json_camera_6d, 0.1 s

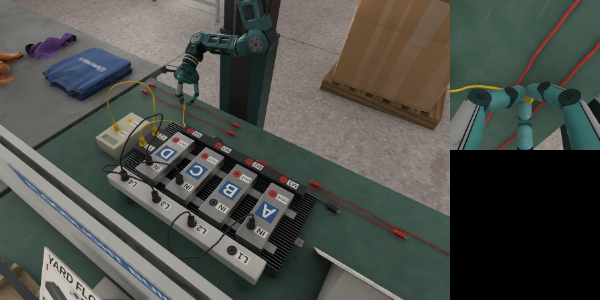R -173 -205 1172, -20 81 55, 45 -43 78, 8, tips 0 -7 149, 9 5 151, -17 10 152. Base. Camera 769, 3 -67 -74
{"arm": {"position": [-0.173, -0.205, 1.172], "rotation": [-0.870, -0.404, 0.283, 0.452, -0.425, 0.784], "gripper": 0.008, "thumb": [0.000, -0.007, 0.149], "index": [0.009, 0.005, 0.151], "middle": [-0.017, 0.010, 0.152]}, "base": [0.000, 0.000, 0.000]}

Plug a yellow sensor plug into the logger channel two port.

{"arm": {"position": [-0.173, -0.206, 1.170], "rotation": [-0.870, -0.405, 0.282, 0.452, -0.425, 0.784], "gripper": 0.001, "thumb": [0.000, -0.005, 0.148], "index": [-0.001, 0.002, 0.146], "middle": [-0.001, 0.001, 0.144]}, "base": [0.000, 0.000, 0.000]}
